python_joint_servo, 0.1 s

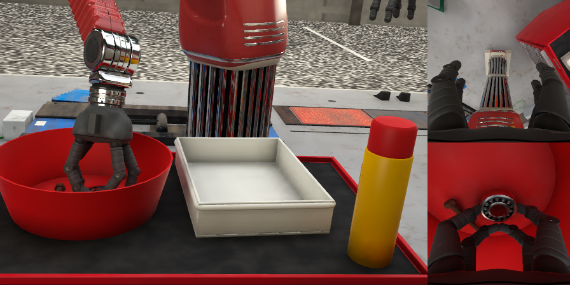R joints 13 100 -48 79 -87 45 140, 322 -789 1025, 15 -27 -95, 88 47 1, 54, tips 18 -35 146, 18 35 146, -18 6 140, -18 -6 140. L joints 111 13 -89 85 -70 97 -17, 472 -9 1307, 0 0 -100, 0 -100 0, 126, tips 18 74 147, 18 -74 147, -18 -74 147, -18 74 147. Torso joints 603. Camera 953 -1291 1413, -58 74 -34, 77 63 7
right.servo_j([0.224, 1.746, -0.837, 1.383, -1.521, 0.786, 2.448])
right.gripper.move(0.054)
right.move_thumb(0.018, -0.035, 0.146)
right.move_index(0.018, 0.035, 0.146)
right.move_middle(-0.018, 0.006, 0.140)
right.move_ring(-0.018, -0.006, 0.140)
left.servo_j([1.935, 0.229, -1.557, 1.487, -1.230, 1.691, -0.289])
left.gripper.move(0.126)
left.move_thumb(0.018, 0.074, 0.147)
left.move_index(0.018, -0.074, 0.147)
left.move_middle(-0.018, -0.074, 0.147)
left.move_ring(-0.018, 0.074, 0.147)
torso.move(0.603)

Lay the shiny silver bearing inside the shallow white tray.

right.servo_j([0.234, 1.781, -0.834, 1.401, -1.496, 0.803, 2.438])
right.gripper.move(0.040)
right.move_thumb(0.018, -0.010, 0.140)
right.move_index(0.018, -0.001, 0.135)
right.move_middle(-0.018, -0.001, 0.137)
right.move_ring(-0.018, 0.001, 0.137)
left.servo_j([1.935, 0.231, -1.557, 1.489, -1.229, 1.691, -0.289])
